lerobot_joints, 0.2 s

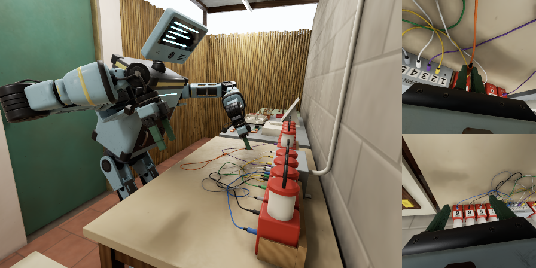R joints 140 94 -98 133 90 -82 25, 394 -394 229, 40 10 -91, -25 97 0, 90. L joints 120 26 -108 101 66 -77 99, 560 123 87, 40 14 -91, -31 95 1, 11. Torso joints 427. Base. Camera 727 -930 413, -37 90 -25, 92 39 3
{"right_j1.pos": 139.6, "right_j2.pos": 94.0, "right_j3.pos": -97.7, "right_j4.pos": 133.0, "right_j5.pos": 90.2, "right_j6.pos": -81.6, "right_j7.pos": 25.5, "right_grip.pos": 82, "left_j1.pos": 120.0, "left_j2.pos": 25.6, "left_j3.pos": -108.0, "left_j4.pos": 101.2, "left_j5.pos": 66.4, "left_j6.pos": -77.1, "left_j7.pos": 99.0, "left_grip.pos": 10, "t1.pos": 426.6, "forward.pos": 0.0, "left.pos": 0.0, "turn_left.pos": 0.0}

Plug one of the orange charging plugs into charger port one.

{"right_j1.pos": 139.8, "right_j2.pos": 94.0, "right_j3.pos": -97.6, "right_j4.pos": 133.0, "right_j5.pos": 90.4, "right_j6.pos": -81.7, "right_j7.pos": 25.4, "right_grip.pos": 82, "left_j1.pos": 118.7, "left_j2.pos": 22.9, "left_j3.pos": -107.4, "left_j4.pos": 90.1, "left_j5.pos": 68.3, "left_j6.pos": -67.7, "left_j7.pos": 78.8, "left_grip.pos": 0, "t1.pos": 425.8, "forward.pos": -0.1, "left.pos": 0.0, "turn_left.pos": 0.0}
